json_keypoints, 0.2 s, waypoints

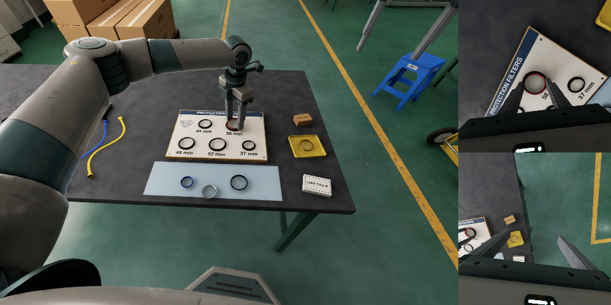R 749 -342 1096, 0 0 -100, -20 -98 0, 128. L 688 72 832, 1 -1 -100, -72 -70 0, 59. Camera 132 10 1341, 61 9 -78, 15 -99 0
{"right": {"points": [749.3, -342.2, 1215.8, 763.5, -269.4, 1095.9, 734.3, -414.5, 1095.6]}, "left": {"points": [687.4, 73.0, 951.8, 659.7, 44.6, 831.8, 716.6, 99.8, 831.7]}}

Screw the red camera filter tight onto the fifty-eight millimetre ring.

{"right": {"points": [749.3, -342.0, 1215.9, 763.4, -269.3, 1095.9, 734.3, -414.4, 1095.8]}, "left": {"points": [687.0, 74.2, 951.8, 660.5, 48.0, 831.8, 714.3, 99.5, 831.8]}}
